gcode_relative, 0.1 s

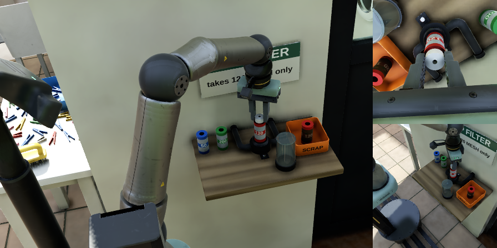R 356 -376 123, 0 0 -100, 53 85 0, 26. Camera -626 -105 952, 77 -5 -63, -16 -98 -13

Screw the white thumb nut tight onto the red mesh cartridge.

G91 G1 X-0.1 Y0.0 Z0.0 A-0.1 B-0.2 C-12.5 S0.0
